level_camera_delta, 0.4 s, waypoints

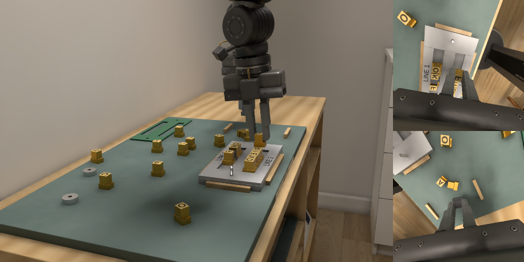R 118 217 965, 3 100 -1, -80 2 60, 15. L 118 229 759, 11 99 -4, 93 -12 -36, 15. Base. Camera 307, -1 28 96, 100 3 0

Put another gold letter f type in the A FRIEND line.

R500500500500500500485 L500519499499501500485
